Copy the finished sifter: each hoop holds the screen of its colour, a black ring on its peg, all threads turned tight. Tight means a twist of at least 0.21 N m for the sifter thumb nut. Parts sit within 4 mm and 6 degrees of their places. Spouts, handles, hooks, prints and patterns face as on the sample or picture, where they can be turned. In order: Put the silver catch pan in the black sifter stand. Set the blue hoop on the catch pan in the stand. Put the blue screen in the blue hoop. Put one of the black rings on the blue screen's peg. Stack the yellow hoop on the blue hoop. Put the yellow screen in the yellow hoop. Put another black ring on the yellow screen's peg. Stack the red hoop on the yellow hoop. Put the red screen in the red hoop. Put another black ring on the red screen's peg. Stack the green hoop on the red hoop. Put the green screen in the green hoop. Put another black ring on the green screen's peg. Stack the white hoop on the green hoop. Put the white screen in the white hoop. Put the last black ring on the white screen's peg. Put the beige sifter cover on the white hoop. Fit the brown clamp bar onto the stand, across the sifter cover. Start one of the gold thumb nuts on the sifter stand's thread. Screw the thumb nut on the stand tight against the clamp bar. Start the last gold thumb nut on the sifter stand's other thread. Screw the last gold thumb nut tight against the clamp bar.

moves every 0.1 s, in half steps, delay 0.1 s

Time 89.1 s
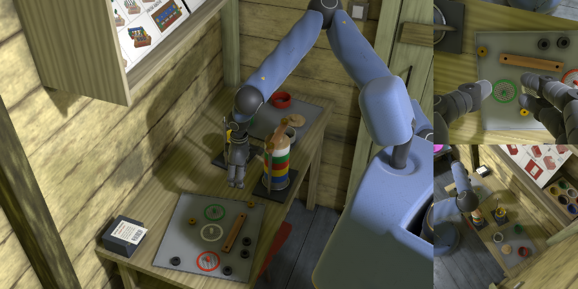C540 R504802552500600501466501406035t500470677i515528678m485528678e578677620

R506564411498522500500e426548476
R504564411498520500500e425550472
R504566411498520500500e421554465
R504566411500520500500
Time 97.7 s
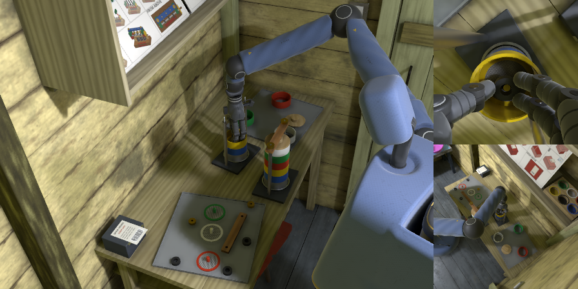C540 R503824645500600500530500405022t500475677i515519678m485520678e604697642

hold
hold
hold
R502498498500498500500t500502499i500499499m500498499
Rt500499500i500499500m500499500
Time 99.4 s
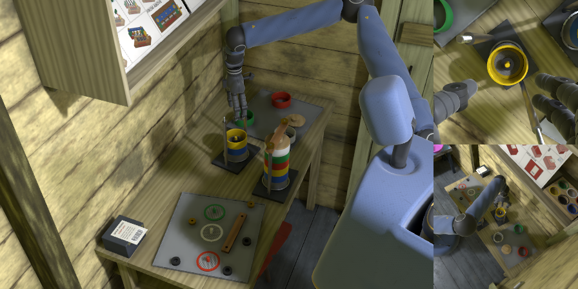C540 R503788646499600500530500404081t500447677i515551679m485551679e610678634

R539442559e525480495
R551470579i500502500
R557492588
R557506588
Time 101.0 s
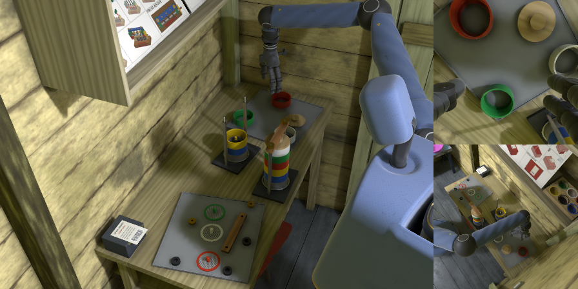C540 R545805713500600499530499405105t500435676i515563678m485563678e630695646

R545560568502500500500e491576524
R547562568e484568520
R543562563e481568518
R535560552e483576518
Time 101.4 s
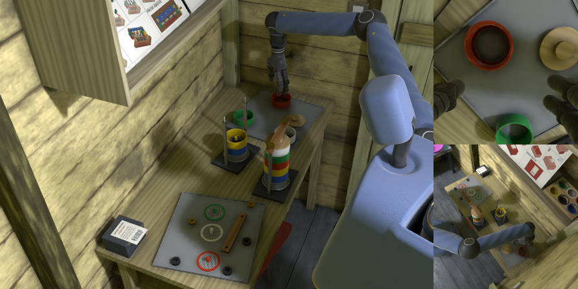C540 R556820729500600499530499405105t500435676i515563678m485563678e629708651

R526558538
R517552523
R506534509
R502522498
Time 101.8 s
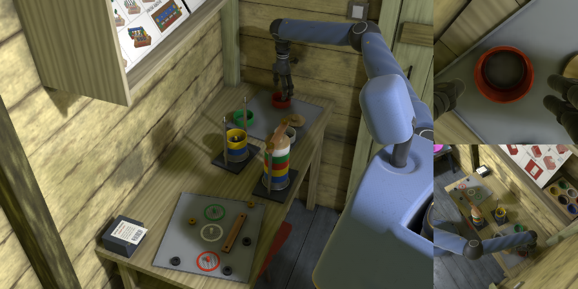C540 R562833739500600499530499405105t500435676i515563678m485563678e627720653

R501508496
hold
hold
R499496496
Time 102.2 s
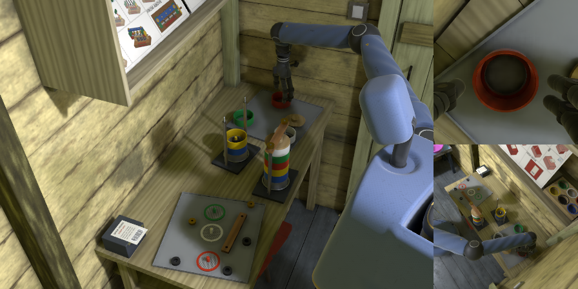C540 R562837740500600500530500405105t500435676i515563678m485563678e628722654

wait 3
R499494496
hold
hold
R501496496
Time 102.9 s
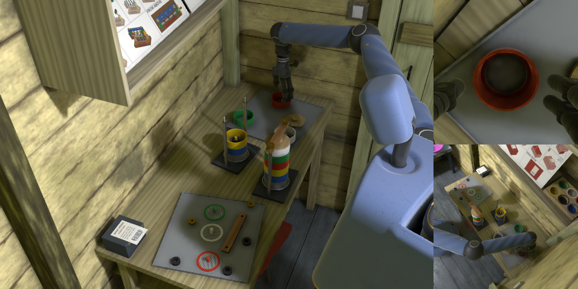C540 R562836739500600500530500405105t500435676i515563678m485563678e628722654

hold
R501498496
R499504496
R500510498
R500512498
R499516496e484530503
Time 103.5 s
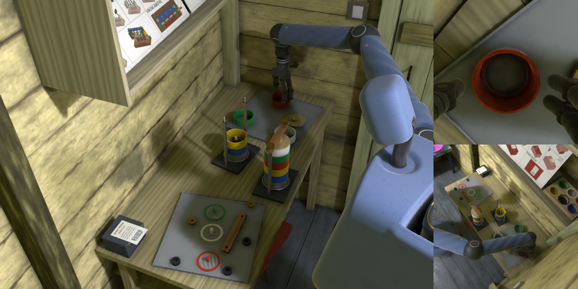C540 R562839740500600500530500405105t500435676i515563678m485563678e627723654

R499518496e489538504
R502518498e484532503
R502516498e482526502
R499512496e484522501
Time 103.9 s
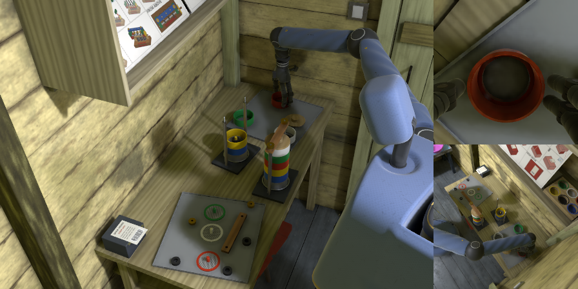C540 R562843740500600500530500405105t500435676i515563678m485563678e627727655

R501508496e484520501
R501504496t500507500i500494500m500495500e484518501
R501502496e484518501
Ri500494500m500494500
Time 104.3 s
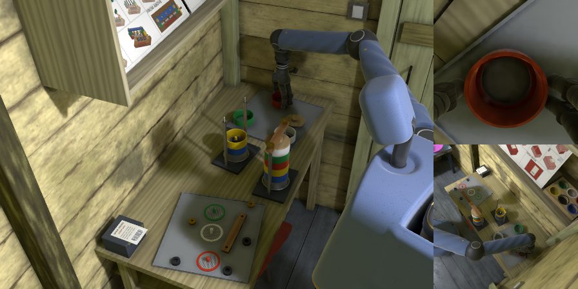C540 R562846740500600500530500405099t500439676i515561678m485561678e627729655

Rt500502500i500494500m500494500
Rt500496500i500499500m500495500
Rt500497500i500499500m500499500
Rt500504500i500497500m500498500
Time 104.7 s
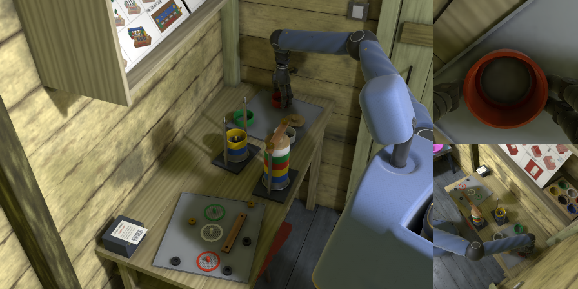C540 R562846740500600500530500405094t500439676i515557678m485555678e627729655

Rt500511500i500491500m500492500
Rt500514500i500489500m500489500
Ri500489500
Rt500513500i500488500m500489500
R501488496t500514500
R502472498i500489500
R499448496
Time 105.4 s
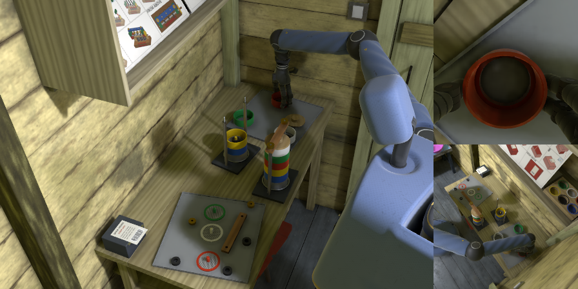C540 R562845739500600500530500405090t500441676i515554678m485553678e627729655

R498424490
R496408478
R492406459
R488410441
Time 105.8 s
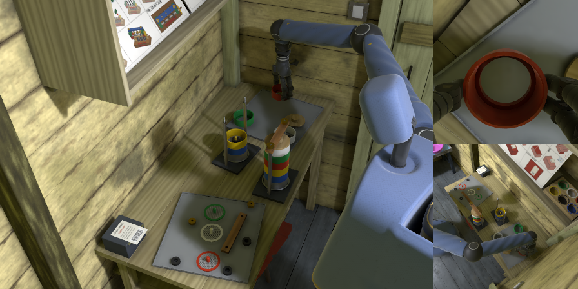C540 R561831738500600500530500405090t500441676i515555678m485553678e631721654

R483418428
R482428420e523460491
R479432417e520462490
R480432414e516454487
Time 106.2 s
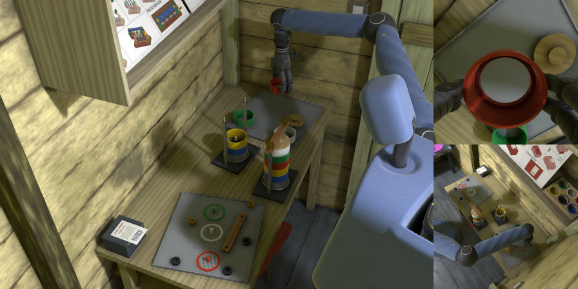C540 R558813723500600501530501405090t500441676i515555678m485553678e640709652

R480432412e511448483
R480432412e509450482
R480434412e503442477
R478434415e501446477
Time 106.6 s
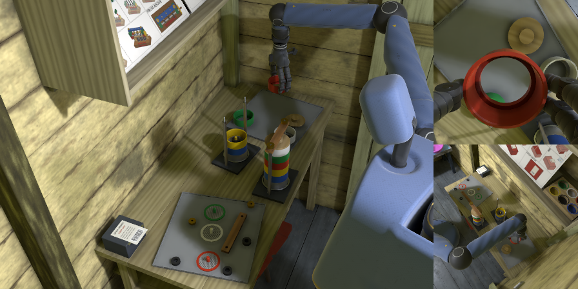C540 R554799705500600501530501405090t500441676i515555678m485553678e646697648

R478432413e502456481
R477436415e495448476
R472436414e489446474
R464438413e481456477
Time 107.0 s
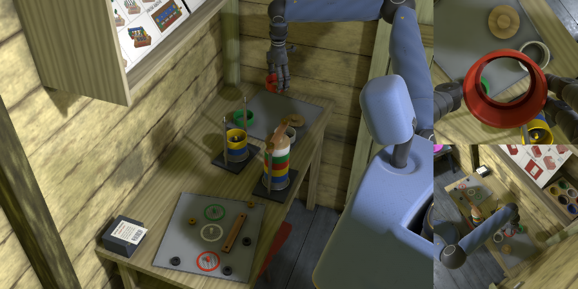C540 R549785686500600501530501405090t500441676i515555678m485553678e648684642

R454446415e469448470
R443452420e455448470
R433460422e447466480
R424470428e440482486
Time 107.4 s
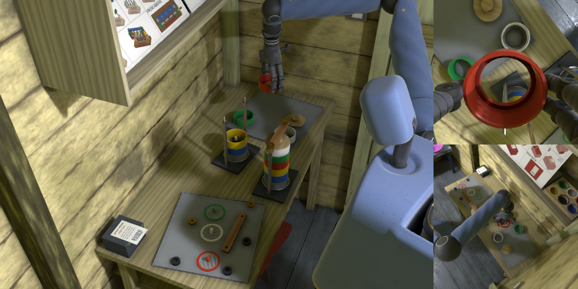C540 R540773668500600501530501405090t500441676i515555678m485553678e643672635

R417478435e430488488
R412486440e422494487
R409494445e418500488
R413508452498500502500e421508492
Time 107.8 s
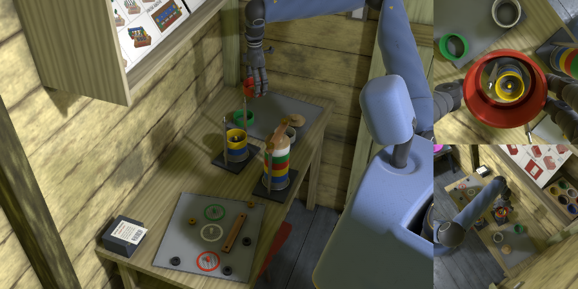C540 R522769654501600500530500404090t500441676i515555678m485553678e627668631

R422526459
R443546469
R468568482
R488584490
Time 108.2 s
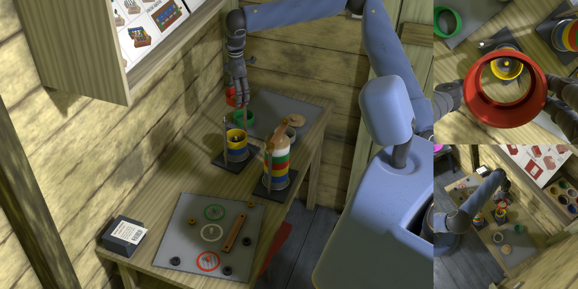C540 R504775646501600500530500404090t500441676i515555678m485553678e611670630

R497596495e488552529
R501598496e490564533
R501592496e491570535
R501584496e491558526
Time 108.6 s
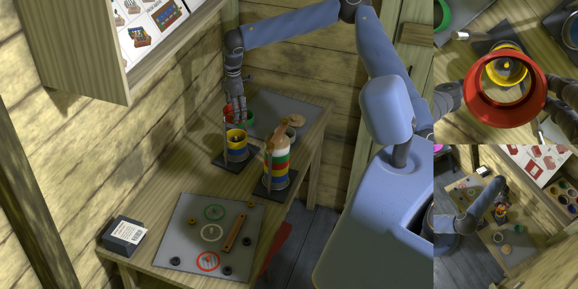C540 R502796645500600500530500404090t500441676i515555678m485553678e608682636

R502566498
R502548498
R499528496
R501514496
